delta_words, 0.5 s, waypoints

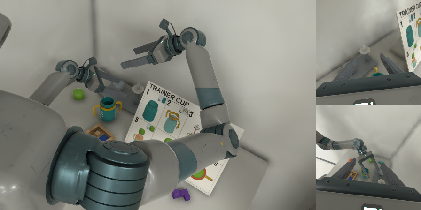R -27 610 871, -76 57 30, 37 0 93, 98. L -70 835 952, 78 54 31, 36 0 -93, 92. Base. Camera 986, 8 69 72, 99 -12 0

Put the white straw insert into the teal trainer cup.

R right 0 L right 44 up 15 away 39 cw 5
